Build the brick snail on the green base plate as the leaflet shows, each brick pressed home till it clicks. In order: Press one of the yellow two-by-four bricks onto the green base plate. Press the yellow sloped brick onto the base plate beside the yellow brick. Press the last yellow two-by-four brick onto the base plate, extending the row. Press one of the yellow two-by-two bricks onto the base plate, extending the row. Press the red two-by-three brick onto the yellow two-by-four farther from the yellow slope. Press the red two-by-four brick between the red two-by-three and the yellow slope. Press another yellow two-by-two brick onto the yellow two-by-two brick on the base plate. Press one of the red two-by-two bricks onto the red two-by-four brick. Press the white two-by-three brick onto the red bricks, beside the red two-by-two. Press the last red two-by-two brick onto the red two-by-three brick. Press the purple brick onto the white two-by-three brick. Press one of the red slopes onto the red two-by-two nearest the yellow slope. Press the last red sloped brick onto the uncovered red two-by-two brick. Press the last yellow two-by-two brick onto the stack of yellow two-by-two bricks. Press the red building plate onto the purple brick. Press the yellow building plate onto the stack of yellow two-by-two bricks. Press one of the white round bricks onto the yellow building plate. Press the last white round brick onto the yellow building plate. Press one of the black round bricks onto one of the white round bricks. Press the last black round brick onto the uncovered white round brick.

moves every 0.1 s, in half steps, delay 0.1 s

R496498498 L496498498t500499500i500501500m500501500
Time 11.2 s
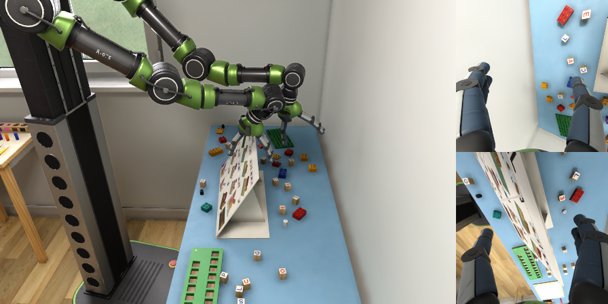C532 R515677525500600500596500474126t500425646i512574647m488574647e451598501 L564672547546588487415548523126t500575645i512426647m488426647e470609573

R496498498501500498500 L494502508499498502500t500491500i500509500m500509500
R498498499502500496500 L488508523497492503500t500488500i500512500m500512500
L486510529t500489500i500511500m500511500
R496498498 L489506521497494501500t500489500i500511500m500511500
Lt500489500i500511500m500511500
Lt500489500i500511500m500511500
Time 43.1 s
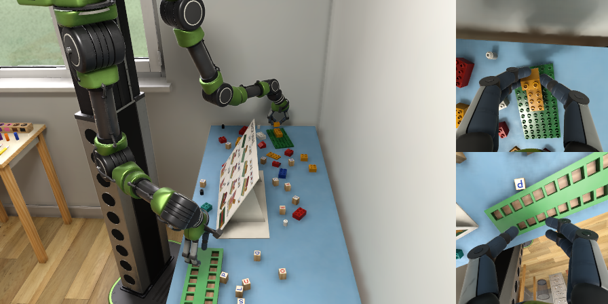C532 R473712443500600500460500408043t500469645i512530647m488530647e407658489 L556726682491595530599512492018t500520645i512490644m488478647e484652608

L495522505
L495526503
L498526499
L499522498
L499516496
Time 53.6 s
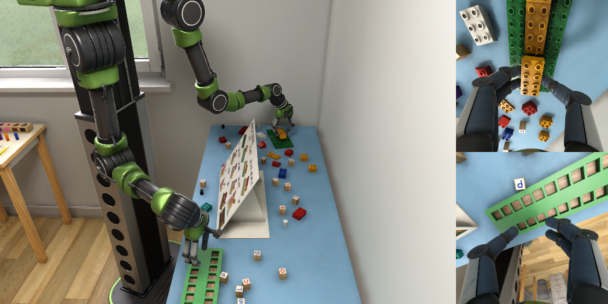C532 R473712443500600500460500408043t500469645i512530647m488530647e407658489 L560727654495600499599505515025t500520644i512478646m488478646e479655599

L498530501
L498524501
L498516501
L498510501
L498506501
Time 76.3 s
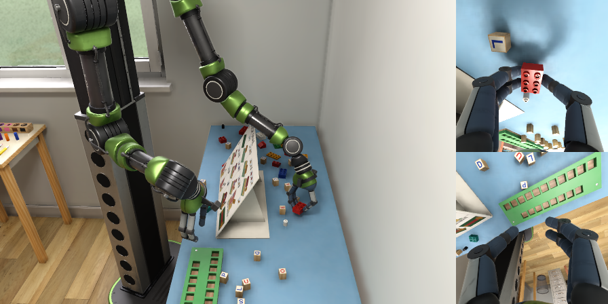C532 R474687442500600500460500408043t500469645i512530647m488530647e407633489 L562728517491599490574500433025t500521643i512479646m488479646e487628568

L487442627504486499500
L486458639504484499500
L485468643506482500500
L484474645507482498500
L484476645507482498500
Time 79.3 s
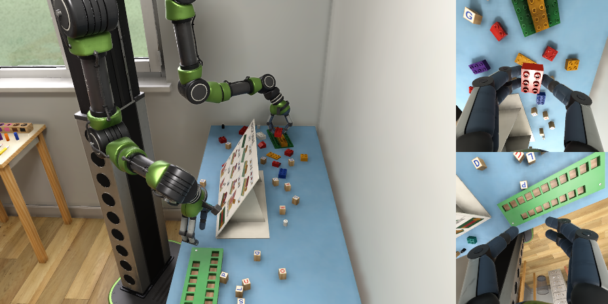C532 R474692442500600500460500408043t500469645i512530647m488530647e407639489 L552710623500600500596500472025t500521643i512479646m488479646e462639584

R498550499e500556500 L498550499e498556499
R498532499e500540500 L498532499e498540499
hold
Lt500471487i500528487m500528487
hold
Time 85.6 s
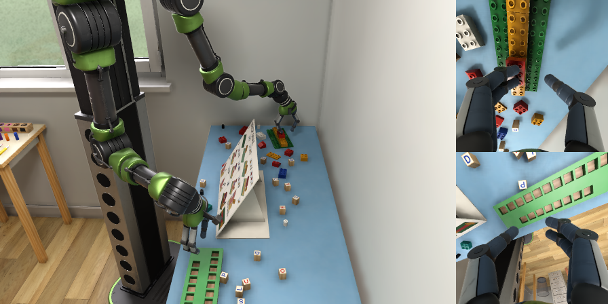C532 R474699443500600500460500408043t500469645i512530647m488530647e407646489 L566725658500600500599500514040t500529646i512472646m488472646e485640604

L497530497i500500501m500499501
L497532497
Li500499502
L496526499m500499502
L494508498
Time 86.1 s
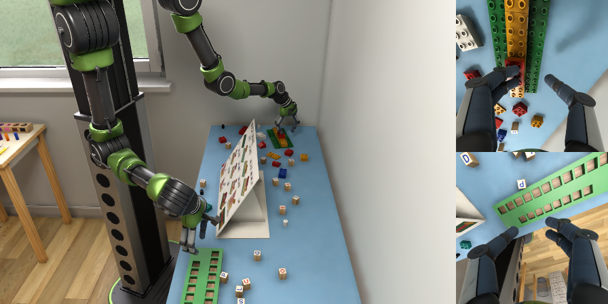C532 R473699442501600500460501408043t500469645i512530647m488530647e407646489 L566726658499600501599501514040t500529646i512472645m488472645e488638606

L494492498
L496488499i500499502m500498502
hold
Lm500498501
L494494498m500500501
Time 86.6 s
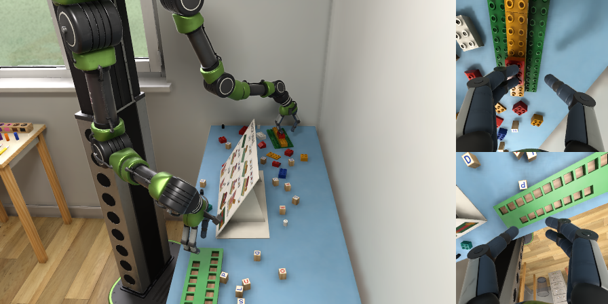C532 R474699443500600500460500408043t500469645i512530647m488530647e407646489 L566725658500600500599500514042t500529646i512471648m488470648e486640604

Lm500501499
Li500501499
L498496499t500502500i500499499m500500499
L493484502i500499499
L481470507500502500500
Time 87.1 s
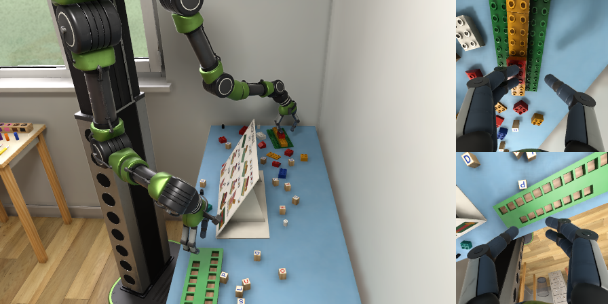C532 R474699443500600500460500408043t500469645i512530647m488530647e407646489 L566724658500600500599500514043t500531646i512471647m488471647e485640604

L451470520500510500500m500499500
L418478534500520500500
L391494545500532500500
L376506554500540500500
L372514555500546500500
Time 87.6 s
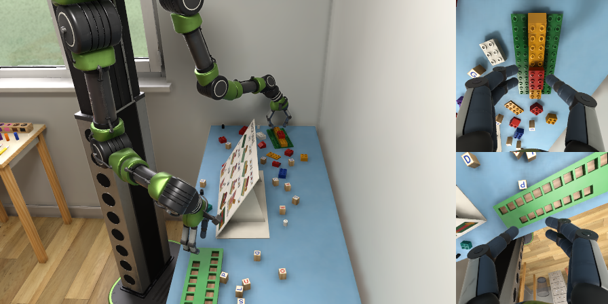C532 R473699443500600500460500408043t500469645i512530647m488530647e407646489 L553721664500600500600500502044t500531646i512470647m488470647e479642603

L374518555500550500500
L372518555500550500500
L371518557500550500500
L376518554500544500500
L387516551500538500500
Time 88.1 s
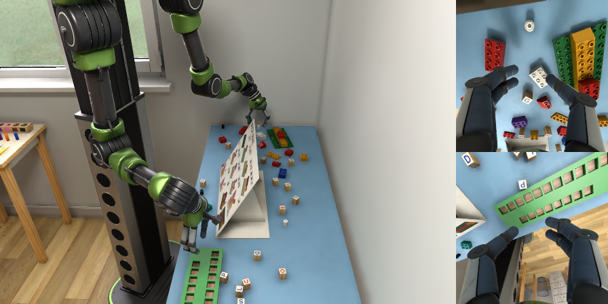C532 R474699443500600500460500408043t500469645i512530647m488530647e407646489 L526725676500600500594500467044t500531646i512470647m488470647e472641609

L407514537500528500500
L433508528500520500500
L459504516
hold
L491500502
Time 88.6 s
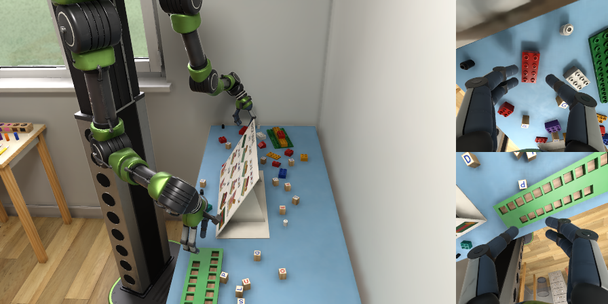C532 R473699443500600500460500408043t500469645i512530647m488530647e407646489 L513727682501600500589499454044t500531646i512470647m488470647e470640614

hold
hold
L499510502
L499522504502498501500
L499532502
L499536502
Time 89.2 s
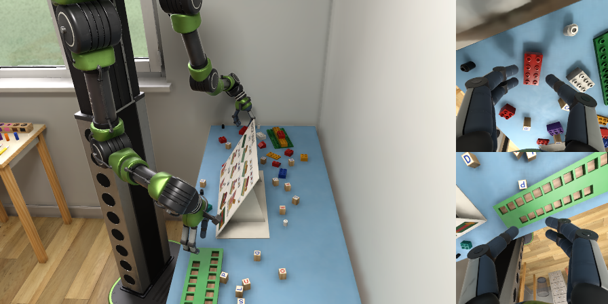C532 R473699443500600500460500408043t500469645i512530647m488530647e407646489 L513730683500600501589500455044t500531646i512470647m488470647e470639616

L498532499
L498526499500500500500t500496500i500504500m500505500
L498518499t500495500i500505500
L499514498t500495500i500505500m500505500
Lt500495500i500505500m500505500
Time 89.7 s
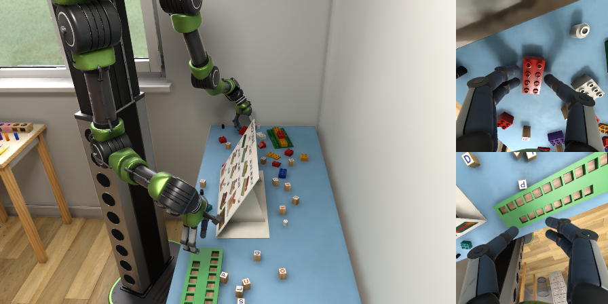C532 R473699443500600500460500408043t500469645i512530647m488530647e407646489 L513735683500600501589500455036t500527646i512474647m488475647e471638619

Lt500495500i500505500m500505500
Lt500495500i500505500m500505500
L498498499t500498500i500505500m500505500
Lt500494498i500504499m500505498
Lt500480492i500514495m500515495
Lt500469484i500523490m500523490
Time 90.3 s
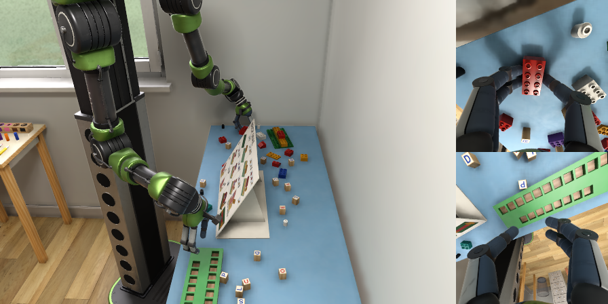C532 R473699443500600500460500408043t500469645i512530647m488530647e407646489 L513736683500600501589500455028t500524646i512478647m488479647e472638619

Lt500467483i500526489m500526489
L498496499m500527488
L498482499i500527488m500528488
L501464498
L512440495500496500500
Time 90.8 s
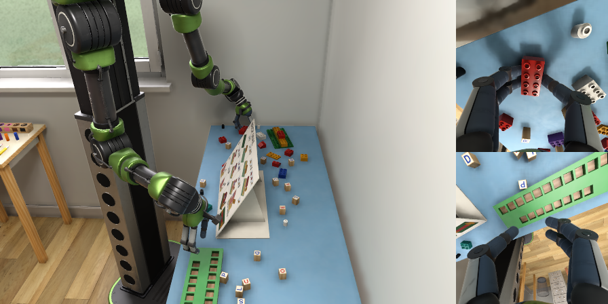C532 R473699443500600500460500408043t500469645i512530647m488530647e407646489 L513735683500600501589500455025t500521644i512479646m488479647e471638619

L528424489500490500500
L556422484499478502500
L578432477499468502500
L594450473499460502500
L596466472499456502500
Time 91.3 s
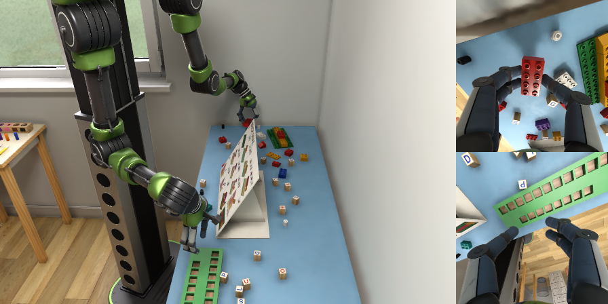C532 R473699443500600500460500408043t500469645i512530647m488530647e407646489 L522721680499600501594501466025t500521644i512479646m488479647e472641610

L598476472499454502500
L598482472501452502500
L603486471502452501500
L605490470502454501500
L603500471502460501500
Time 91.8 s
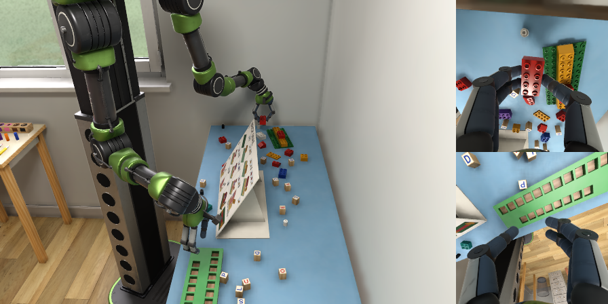C532 R474699443500600500460500408043t500469645i512530647m488530647e407646489 L542717675496600500600504497025t500521644i512479646m488479647e478641607

L594508473502470501500
L567520481500480500500
L540526488
L516522494501496498500
hold
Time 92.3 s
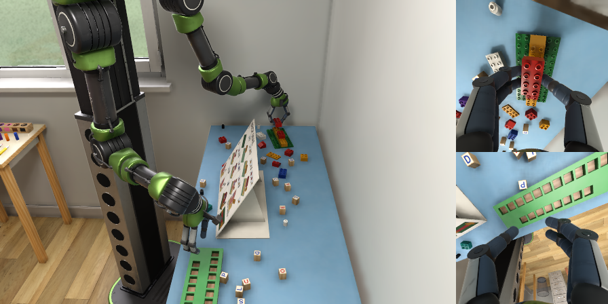C532 R474699443500600500460500408043t500469645i512530647m488530647e407646489 L557721671495600499599505514025t500521644i512479646m488479647e485638609

hold
Lt500470486
hold
hold
L498504501499502502500
L497512503
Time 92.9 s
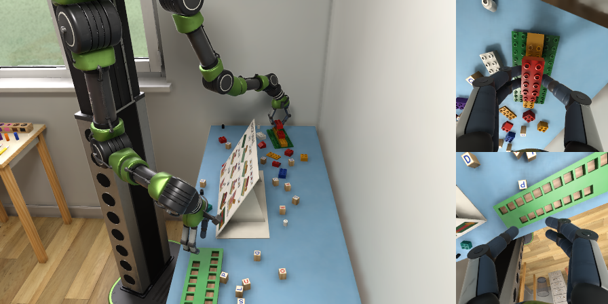C532 R474699443500600500460500408043t500469645i512530647m488530647e407646489 L557722671496600500599504515025t500521644i512479646m488479647e485638609

L497522503501502502500
L498528501
L498526499
L499522498
L497516497
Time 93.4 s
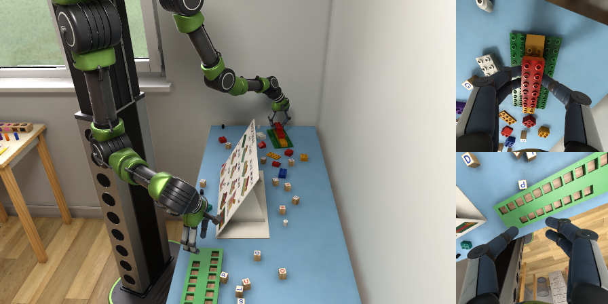C532 R474699443500600500460500408043t500469645i512530647m488530647e407646489 L557727671495600500599505514025t500521644i512479646m488479647e487637612

L497510497
hold
L498502499
hold
L498500499
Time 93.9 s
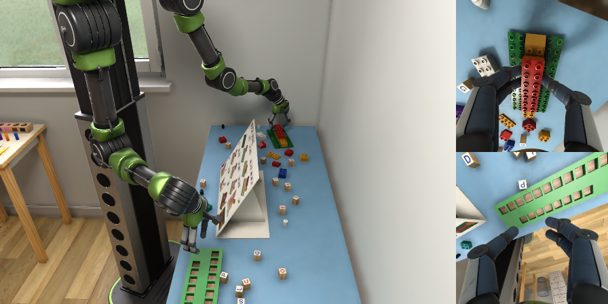C532 R474699443500600500460500408043t500469645i512530647m488530647e407646489 L557729671495600501599505513025t500521644i512479646m488479647e488637612

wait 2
Lt500484494i500515495m500515495
Lt500499500i500501500m500501500
Lt500501500i500499500m500499500
L498498499t500502500i500497500m500497500
Lt500503500i500497500m500497500
Lt500505500i500495500m500494500
Lt500506501m500495500
Lt500504501m500497500
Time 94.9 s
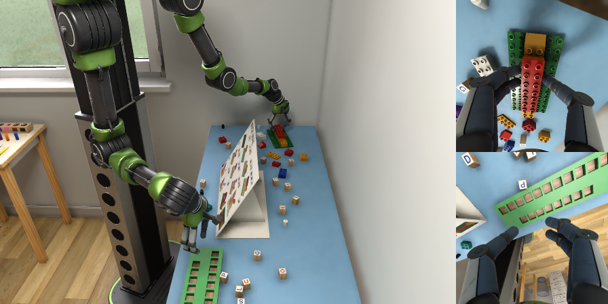C532 R474699443500600500460500408043t500469645i512530647m488530647e407646489 L557729671494600501599505513037t500527645i512473647m488472647e488637612

hold
hold
L501488498
L502470499
L512460501499500496500
L524462504500500494500
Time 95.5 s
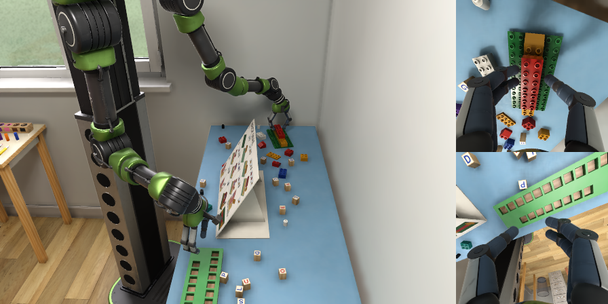C532 R474699443500600500460500408043t500469645i512530647m488530647e407646489 L558727671495600501599505514041t500529645i512472647m488472647e487637612

L532476504500500492500
L532490504500500492500
L524506502
L514518502
L504526501
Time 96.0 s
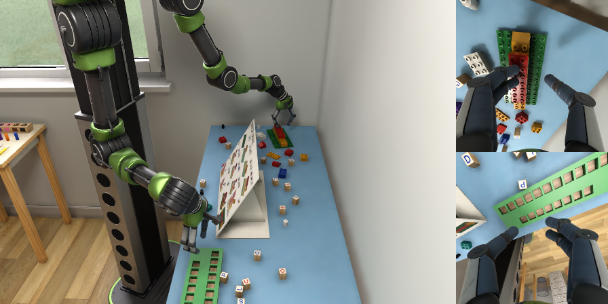C532 R474699443500600500460500408043t500469645i512530647m488530647e407646489 L564724672499600500599501514041t500529645i512472647m488472647e489636613

L499530498
L497534497
L495538497
L495536497i500499501m500499501
L495536497499500498500
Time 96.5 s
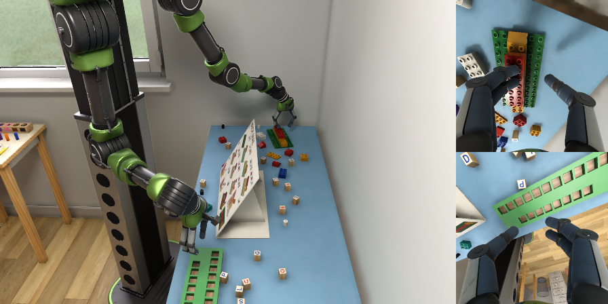C532 R473699442501600500460501408043t500469645i512530647m488530647e407646489 L564726672499600501599501514040t500529645i512472645m488472645e493633616

L495522497m500499502
L494500498
L494488498i500499502m500499503
L496488499
hold
